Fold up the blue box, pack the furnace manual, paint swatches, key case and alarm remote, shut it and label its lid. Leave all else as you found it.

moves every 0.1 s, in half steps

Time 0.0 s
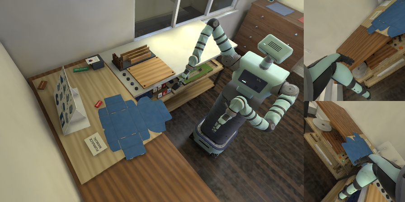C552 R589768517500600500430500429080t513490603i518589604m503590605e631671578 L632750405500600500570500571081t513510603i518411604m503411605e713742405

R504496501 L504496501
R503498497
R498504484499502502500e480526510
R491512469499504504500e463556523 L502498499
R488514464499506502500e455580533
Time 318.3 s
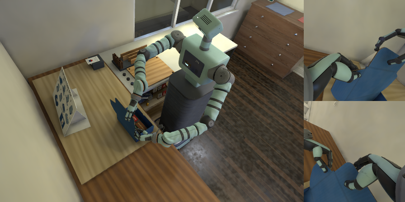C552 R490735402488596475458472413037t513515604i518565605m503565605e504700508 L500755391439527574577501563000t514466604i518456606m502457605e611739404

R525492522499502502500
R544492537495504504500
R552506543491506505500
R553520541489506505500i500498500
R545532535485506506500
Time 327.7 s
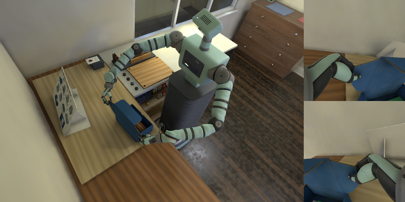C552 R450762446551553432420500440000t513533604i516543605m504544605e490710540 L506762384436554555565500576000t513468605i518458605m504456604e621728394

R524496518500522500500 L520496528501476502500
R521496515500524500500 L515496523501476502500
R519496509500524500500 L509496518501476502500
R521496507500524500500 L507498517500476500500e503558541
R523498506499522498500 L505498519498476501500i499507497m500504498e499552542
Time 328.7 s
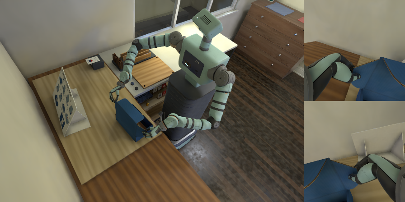C552 R458762451516554417402500481000t512534604i516544605m504545605e491718560 L511762392419554523527500596000t511468604i517458605m504456604e626754413

R525498493498520501500e520554498 L500498523501478502500t504484494
R526496495498520501500e524556495 L500498523500478500500
R526498495498522501500e524558491 L500498523500478500500
R523498493498522501500e529558484 L500498523500480500500
R523498492500522500500e533560478 L498500521500480500500
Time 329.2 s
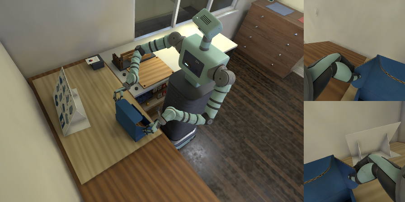C552 R463762450499553415400500501000t513533604i516544605m504544604e497732560 L511762397415553506507500600000t513468605i517457606m504457604e621761425

R523496492500522500500e537558475 L498498521500478500500
R524498491498522501500t501513495i501490496m500496498e540558472 L498500521500478500500e471510537
R524498491498522501500e545558467 L496500522500478500500e472506533
R522500490498522501500e549556461 L496500522500480500500
R523500487498520501500i499491496m500497499e552552456 L496500522500480500500
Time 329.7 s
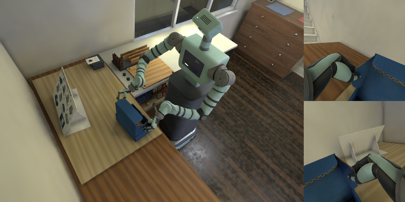C552 R467762449481553417403500523000t515533604i519545606m503543604e508747553 L510762401416553488486500599000t513468605i517457606m504457604e614764436

R527500484500524500500e560550448 L493502525500476500500
R532502481500528500500e569548435 L488502530500472500500
R536510488498520501500e566542454 L497508532499480498500t501484494i500510496m500501500
R536516502e554534487 L511518530
R534526511494500502500t498512496e547532512 L520528528499500504500
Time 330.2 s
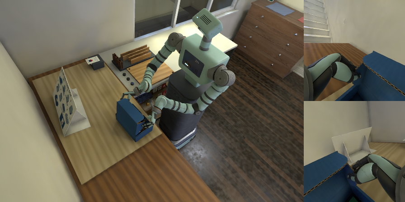C552 R473764449465553423409500541000t515533604i519548606m503544605e525759543 L510764407420553472467501595000t514468605i518456606m504457604e608765448

R533534515487498506500e547532526 L526536526498502513500
R530544518479496508500e550530536 L527544523495504520500
R525550516476496509500e548526536 L522550521492504523500
R520554513474494510500e546522531 L519554517493504525500
R515556510474494510500e546520522 L514554513493506527500e535514536
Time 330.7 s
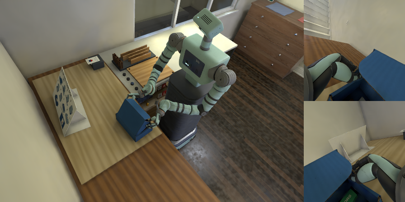C552 R479774455462534414409499541000t513533604i520547606m503545605e538767553 L517775413411533469468501595000t513468605i519456606m504456605e621769448

R511542503483494507500e532512510 L507542509497506518500e522512554
Rt501513495m501493496 L500522506e507506531
R506508492499496498500 Le502500508
Li498510496m500504498
hold
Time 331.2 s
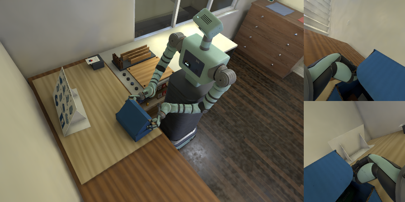C552 R480779456461525412409499540000t513533604i520547606m503546606e543769554 L518779414408525470469501595000t513468604i519456606m504456605e624771456

hold
R504502491t502511496
Rt501505499i498495499m500497499
Rt500499500i500501500m500501500
hold
Rt500499500i501501500m500502500
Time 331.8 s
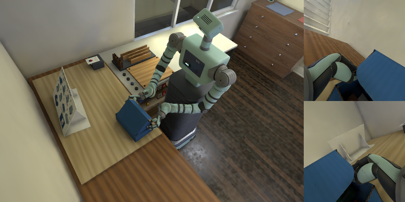C552 R480779456461526411408499540004t513531604i520549606m503548606e543769554 L518779413408525470469500595000t513468604i518456606m504456605e623771456

Rt500499500i500501500m500502500
Rt500497500i500503500m500504500
Rt500494500i499505499m500506500 L499502502
Rt500494500m500504500
Rt500497500i498503498
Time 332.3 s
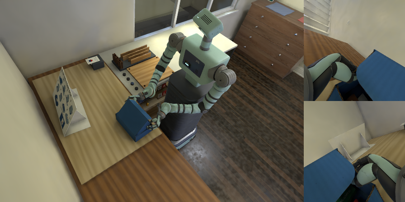C552 R480780455462526411408500539016t513526604i519555605m503554606e542769554 L518779413408525470469500595000t513468605i518456606m504456605e623771456

Ri498501499
Ri498500499m500499499
R502498501i499499500
R522496521i500498500
R549494546t500497500i500501501m500502500e552516545
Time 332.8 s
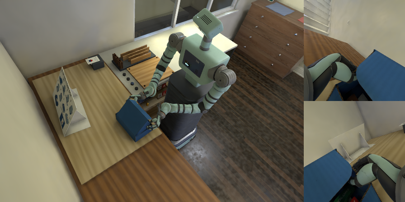C552 R484780458463526411408500538016t513525604i517555605m503554605e544769556 L518780413408525470469500595000t513468605i518456606m504456605e623771456

R540486568t500493500i500506501m501508500e561514560
R508476581502498501500t500498500i500501500m500503500e549506563
R485470565509492504500t500495500i500505500m500505500e511496555
R476464534521486507500t500491500i500509500m500508500
R478464510527484509500t500485500i500514500m500514500
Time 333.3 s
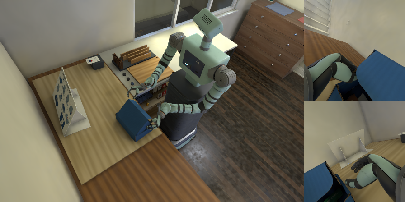C552 R485774473468533411406495533030t512518604i517561605m503561605e549770571 L518779414408525470469500595000t513468605i518456606m504456605e623771456

R482464501528482511500t500482500i500517500m500517500
R487464498530482510500t500481500i500518500m500518500
R489466497529482508500t500483499i500514500m500516500
R490468494529482508500i500509500m500511500e430464510 Lt502485494m500505497
R493468491529482508500i500504499
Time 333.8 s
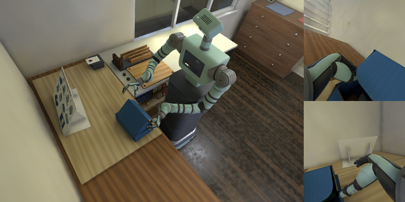C552 R481765472479557421403478510080t512492604i518586605m503587606e531762575 L518779413408525470469500595000t513468604i518456606m504456605e623771456

R497470488529482508500
R502472485527482509500
R508474483527480509500
R511474480529480508500
R516476477529482508500e455470473
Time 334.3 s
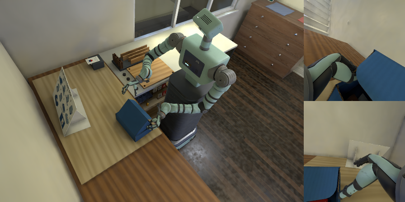C552 R482760468486574434405471488080t512491604i517584606m503588606e517754572 L518780413408525470469500595000t513468604i518456606m504456604e623771456

R522480475529482508500e460472468
R527482471529482508500e468478459
R531482470529482508500
R532484468529482508500
R532484468529482508500
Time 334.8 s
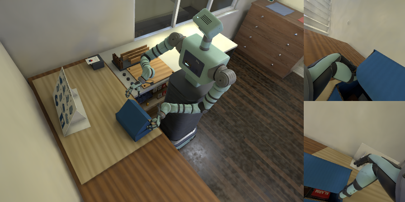C552 R490756460488590457413470461080t512491604i517584606m503588606e509748560 L518780413408525470469500595000t513468604i518456606m504456604e623771456

R532486468529482508500
R532486466529482508500
R534488465529480508500e487478439
R533494464527482509500e489476439
R528516459523486506500
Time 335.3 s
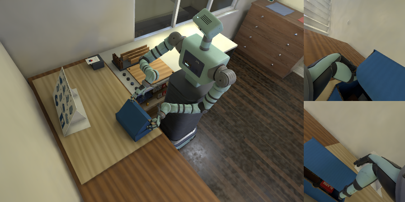C552 R499755451485597481424476440080t512491604i517584606m503588606e505743543 L518780413408525470469500595000t513468604i518456606m504456604e623771456

R520542455518490503500
R512544468509494504500
R505528488502496501500
R502512501
hold
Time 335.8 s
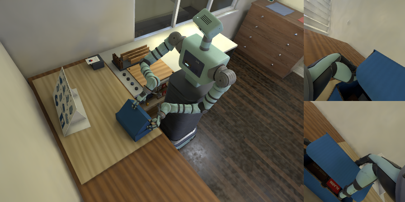C552 R501763445484598487427479435080t512491604i517586605m503588606e507743537 L518780413408525470469500595000t513468604i518456606m504456604e623771456

Ri500502499
hold
Rt500503501 Lt501486495i499509496m500504498
Rt500508501m500496500 Lt500494498i499504499m500502499
Lt500501500i500499500m500499500
R500498500500502500500m500496500 Lt500501500
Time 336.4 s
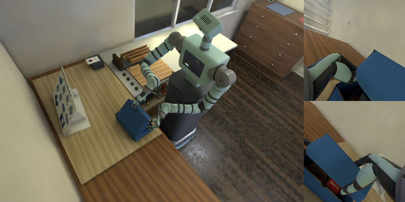C552 R501763445484598486427479435074t513498605i517585605m503586605e507743537 L518780414408526470469500595002t513470605i519455606m503455604e624771456

Rt500499500i500501500m500501500 Lt500501500i500498501m500498500
Rt500503501i500498501m500499500 L522498521t500501500i500497501m500497500
Rt500505501i500497501m500498500 L554494543t500499500i500498501m500499500
L574486533t500505499i499494499m500494500e571508522
L579480500t500511500i499485500m500489501e573502500
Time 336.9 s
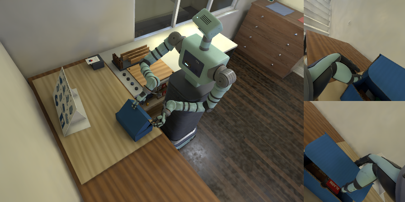C552 R500763445484598486426479436069t513503606i518584606m503585605e507743537 L530778419408526471470500595009t513473604i518451607m503451604e634772460

R502498501i500497501 L574478469t500512500i499485499m500487501e568498483
R502498501500502500500t500501500m500498500 L565474444t500507500i500491499e558496469
L558472434e550494463
L552472433i500500499e542494480
R501506502497500503500t500501500 L537478454e524496497
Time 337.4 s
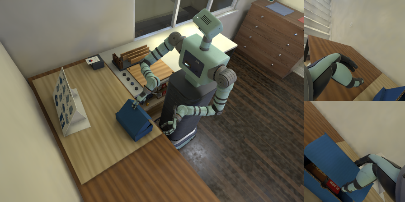C552 R500763445484598486426479436068t513504606i518584606m503584605e508743537 L545772405408526472470500596030t513482604i518439605m503440605e650771454

R501516502493500510500 L516488483
R498516501489500513500
R498512499487500514500i500497501
R498508499487500514500m500499500 L501498502
R496506499487500514500
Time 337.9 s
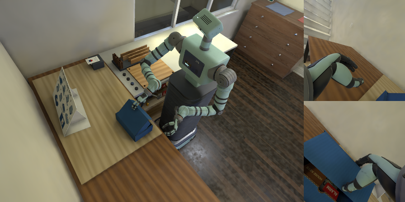C552 R499766444473593477429464439065t513504606i518582606m503583605e509745540 L547771403408526471470500595030t513482604i518439605m503440605e651771454

R496506499487500514500m500499500
R498506499486500516500t500501500
R500508500486500516500t500502500i500499500m500499500e501502510
R501510502486500516500t500503500i500498500m500498500
R501510502486500516500t500503500i500497500
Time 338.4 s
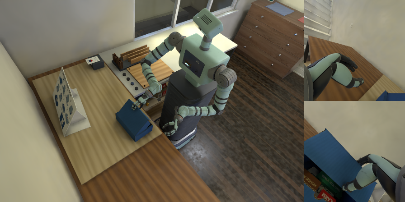C552 R498769443458583464437445446062t513507606i518581607m503581605e509747543 L547771403408526471470500595030t513482604i518439605m503440605e651771454

R502512501486500516500t500504499i500496500m500498500
R502508501491498511500t500505499i500495500m500497500
Rt500506499i500493500m500496500
R501500502498500501500t501509499i500491500m500494500
Rt501510499i500489500m500492500
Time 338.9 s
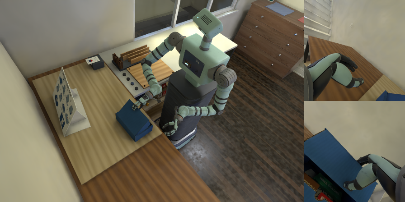C552 R498770443453578459441438449051t513513605i518576606m503577605e510748545 L547771403408526471470500595030t513482604i518439605m503440605e651771454

Rt500509499i500490500m500492500
Rt500506499i500491499m500493499
R502496501t499501500i500494500m500495500
hold
hold
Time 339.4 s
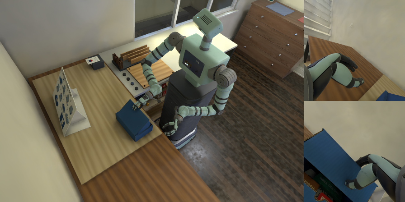C552 R498770443453578459441438449043t513516604i518572606m503572605e510748545 L547771403408526471470500595030t513482604i518439605m503440605e651771454

R503502503497500505500t500504499i500494499m500496499
R504510505493500510500t501505499
R502514508491500511500t500506499i500494499m500495499
R503514510491498511500i500494500m500495500
R505514509491498511500
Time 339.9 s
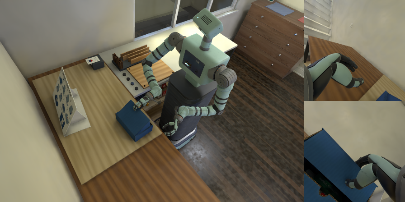C552 R498773444447571453447429453038t513519604i518569605m503569605e512750547 L547771403408526471470500595030t513482604i518439605m503440605e651771454

R507516509492500509500i499494500
R507516509493500506500t500505500m500496500
R507514509495500505500t500504500
R507510509503500497500t500501500i500498500m500499500e499500502
R509506510514500484500t500499500i500501500m500501500e492494502
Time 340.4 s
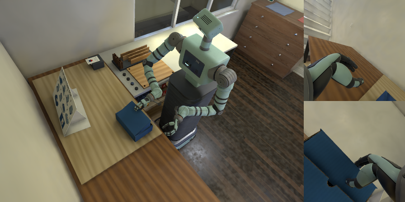C552 R500778446446570453448428454036t513520604i518568606m504569605e514752548 L547771403408526471470500595030t513482604i518439605m503440605e651771454

R509502510522500475500t500497500i500502500m500502500e492494500
R509502510524500474500t500497500i500502500m500502500e493494498
R511502509523500473500t500496500i500502500m500502500e495494495
R510502507523502473500t500499500i500499500m500499500e496494493
R510504507521500478500t500492500i500503500m500503499
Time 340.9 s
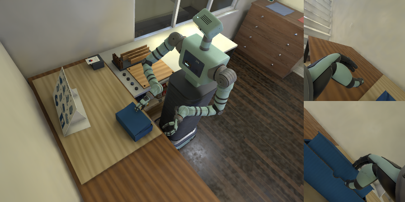C552 R503780448466589471433455441045t513516604i518574605m504574606e512750547 L547771403408526471470500595030t513482604i518439605m503440605e651771454

R511504509517500481500t500491500
R511506509515500481500
R510508507514500484500t500495500
R508510506511500487500
R506512507509500489500
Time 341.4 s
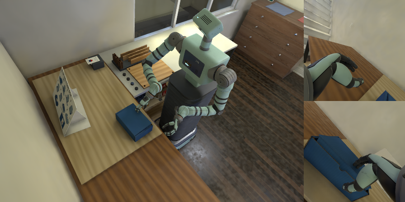C552 R505782450479596482428472436058t513507604i518577605m504578605e512750546 L547771403408526471470500595030t513482604i518439605m503440605e651771454

R504514505508500491500t500499500i500498500m500497501
R503514503507500494500
R503508503i500498500m500496501
R503502503501500498500m500495500
hold
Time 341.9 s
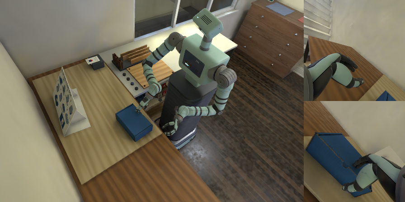C552 R506785451484598486427479435057t513506604i518575605m503578605e513751545 L547771403408526471470500595030t513482604i518439605m503440605e651771454

Ri500499500m500495500
R501498502i500497500m500495500
R494472514e488490510
R482438532m500495500e476480524
R471426550m500499500e471476544
R463434567e469472561
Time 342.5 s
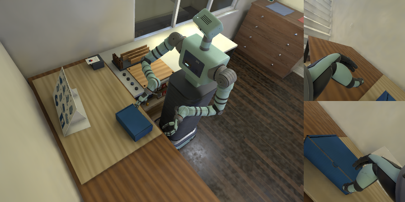C552 R503777456485598486427479435054t513506604i518573605m504572605e508747551 L547771403408526471470500595030t513482604i518439605m503440605e651771454

R470456554
R488482524
hold
hold
hold
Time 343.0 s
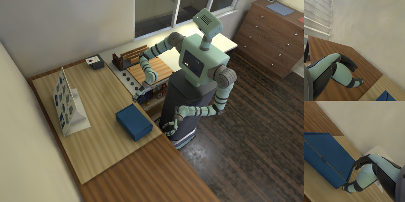C552 R498770464485598486427480435054t513506604i518572605m504573605e505744557 L547771403408526471470500595030t513482604i518439605m503440605e651771454

hold
R501496502
hold
R500498500
hold
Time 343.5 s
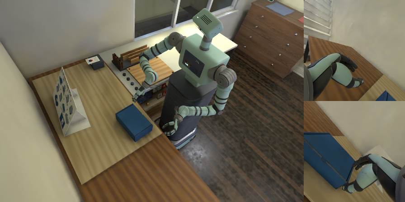C552 R498770464485598486427479435054t513506604i518572605m504573605e505744557 L547771403408526471470500595030t513482604i518439605m503440605e651771454

hold
R485496550502514508500t500502500i500499500m500499500 L503494495491508492500e506498492
R468496599502530514500t500507500i500493500m500493500 L504490493484516486500e515494481
R462494615502534516500t500512500i500488500m500488500 L504486493481518483500
R462494615504534515500t500512500i500488500m500488500 L504486493481518483500
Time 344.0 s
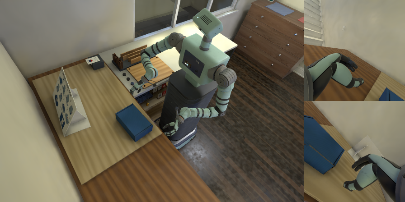C552 R491769484473596492417473451037t513514604i518564605m504564605e508745570 L547770401408533478482514597030t513482604i518439605m503440605e654770450

R461496613504534515500t500507500e520494577 L504488491481518483500
R461498613505534517500t500504499i500497499m500499499e520488577 L503488489481518483500
R461496613505534517500t500499500i500498500m500498500e525486574 L503488489481518483500
R461496613504534515500t500503500i500498500m500497500e528484571 L504488491481518483500
R461496613504534515500t500502500m500499500e527480567 L504486493481518483500
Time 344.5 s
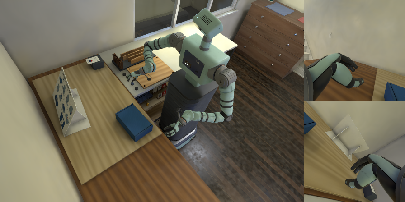C552 R479769515460591506410462477025t513520604i518558605m504558605e514742591 L548768399412545486502534594030t513482604i518439605m503440605e660764435

R462496615505536517500t501511498i500493498m500497499e528476563 L504486493481518483500
R462496615505536517500t500499500i499500500m499500500e529474558 L502486491481518483500
R461494613505534517500t500505499i500497499m500498500e528472554 L502488491482518482500
R461496611507534517500t499497501i500503501m500500501e526472549 L504488491482518482500
R459496613505534517500t500504500i500498500m500499500e527472542 L504488491481518483500
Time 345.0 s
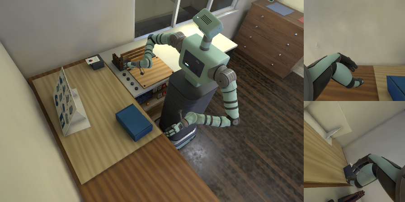C552 R467768547451584523414449504019t513524604i518555605m503557605e521733608 L549765396419558491525548584030t513482604i518439605m503440605e664754420

R459494613505534517500t500498501i500502501e525474538 L502488491481518483500
R459496613504534515500e521478531 L502488493482518482500
R459496613504536515500e520480526 L502486493482518482500
R459494613505536517500e516484518 L502486491481520483500
R459494611505534517500t500499500e513488515 L502488491481520483500
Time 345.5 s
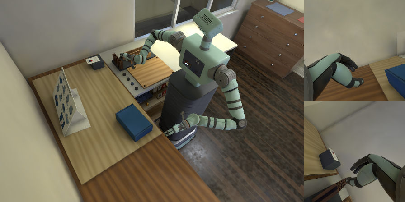C552 R455768578450575542428437528021t513523604i518556605m503556605e527726616 L549763394429570493548556568030t513482604i518439605m503440605e665740407

R459496611504534515500e509494510 L502488491482518482500
R459494613504534515500e506496507 L502486491482518482500
R459494613505534517500e500498500 L502488493481518483500
R459496613505534517500e494504493 L502488493481518483500
R459496613504534515500e488506489 L502486493482518482500
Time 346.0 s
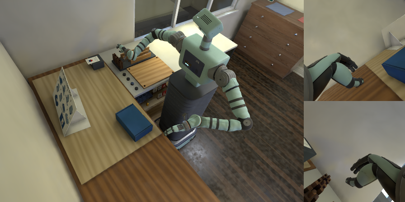C552 R444767610456566560450426545021t513522604i518556605m503556605e528725617 L549761392440580491567556548030t513482604i518439605m503440605e663725397

R459494611502534516500e483510484 L502488491482518482500
R459494611503534518500e477512477 L502488491481518483500
R459494613505534517500e466512468 L504488493480518481500
R461494605504530513500 L504488493482518482500
R478494562503518510500 L503492495491512490500
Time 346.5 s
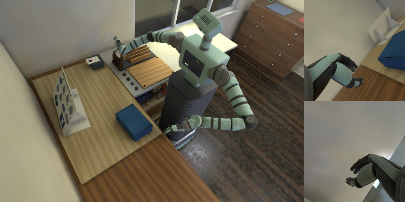C552 R432767639467559574475419553022t513522604i518556605m503556605e520728610 L550759389452586485582550526030t513482604i518439605m503440605e660710391

R495494520501506504500
L504496501500500500500
hold
hold
hold
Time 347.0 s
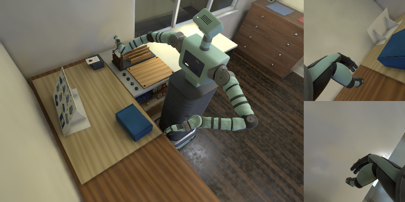C552 R432766640468559574476419554022t513522604i518556605m503556605e519728609 L550758389452587485583550525030t513482604i518439605m503440605e660709391

hold
hold
hold
hold
R502498499
R502498499
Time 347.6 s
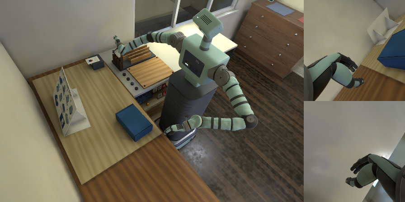C552 R432767640468559574476419554022t513522604i518556605m503556605e519728608 L550759389452587485583550525030t513482604i518439605m503440605e660709390

hold
B503503504
B512511514
B523521525
B530528533
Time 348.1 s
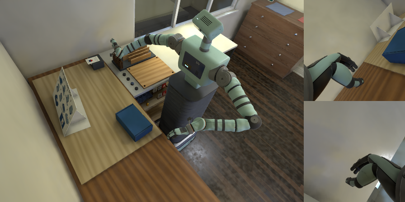C552 R424767623463559572473419553022t513522604i518556605m503556605e514728598 L556757379453586482581550529030t513482604i518439605m503440605e664709386

B531530535
B526525530
B516515518
B509503511
B514492519
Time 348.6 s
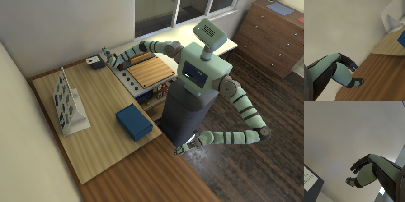C552 R413765591457558569469419549022t513522604i518556605m503556605e504728574 L565759359454586479578550537030t513482604i518439605m503440605e673709376

B526486533
B532484540
B529486536
B518492522
hold
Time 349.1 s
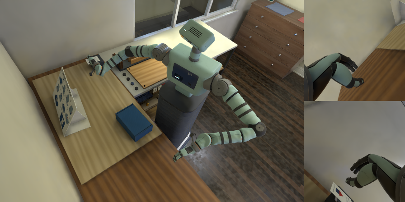C552 R385769563451559564463419545022t513522604i518556605m503556605e480728556 L562760350458587474574549546030t513482604i518439605m503440605e671709380

hold
hold
hold
hold
hold
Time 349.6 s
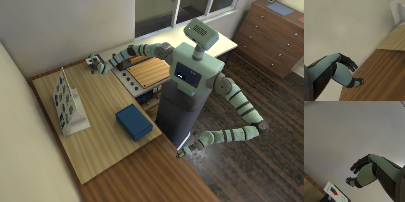C552 R389767565450559564464419546022t513522604i518556605m503556605e480728556 L566758352457586474574550545030t513482604i518439605m503440605e672709380

hold
hold
hold
hold
R502496499 L500496500
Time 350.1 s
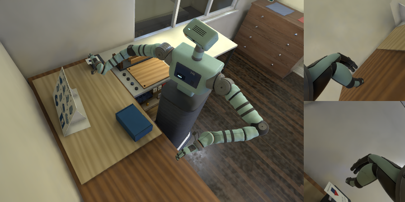C552 R389766565450559564464419546022t513522604i518556605m503556605e480728556 L566758352457586474574550545030t513482604i518439605m503440605e672709380

Re499504502 Le499500496
R499496498e499508511 L499498498e501502496
Re498510515 Le503504495
Re498512515 Le503502495
Re498514515 Le503502495
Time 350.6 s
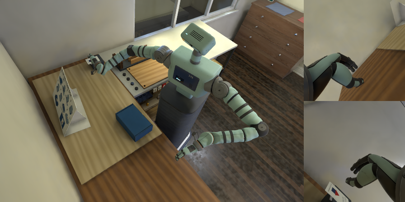C552 R388767564450559564463419546022t513522604i518556605m503556605e480730558 L565759351458587474574550545030t513482604i518439605m503440605e672710379

Re498512513 Le503504495
R500496500e497512511 Le501504496
R500498500e498510507 L502496499e501504498
Re499508504 Le501504498
L502498501
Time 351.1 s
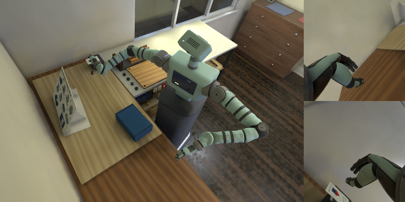C552 R388767564450559564463419546022t513522604i518556605m503556605e479733561 L565759351458587474574550545030t513482604i518439605m503440605e672711378

hold
hold
hold
hold
R501534502
